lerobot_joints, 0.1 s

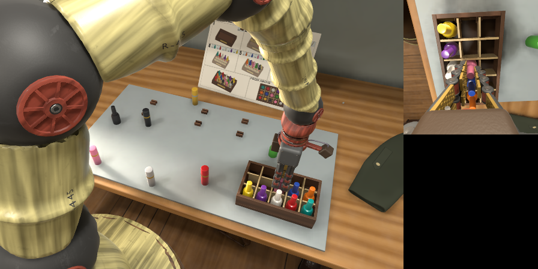R joints 22 18 54 78 0 30 -118, 536 -205 93, 1 0 -100, 100 10 1, 14. Torso joints 312. Base. Camera -22 -247 820, 61 32 -72, 45 -89 -1
{"j1.pos": 22.2, "j2.pos": 17.9, "j3.pos": 53.7, "j4.pos": 77.8, "j5.pos": 0.1, "j6.pos": 30.0, "j7.pos": -118.0, "grip.pos": 11, "t1.pos": 312.2, "forward.pos": 0.0, "left.pos": 0.0, "turn_left.pos": 0.0}

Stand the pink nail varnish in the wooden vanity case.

{"j1.pos": 22.2, "j2.pos": 18.1, "j3.pos": 53.7, "j4.pos": 77.8, "j5.pos": 0.2, "j6.pos": 30.0, "j7.pos": -118.1, "grip.pos": 20, "t1.pos": 312.1, "forward.pos": 0.1, "left.pos": 0.0, "turn_left.pos": 0.0}
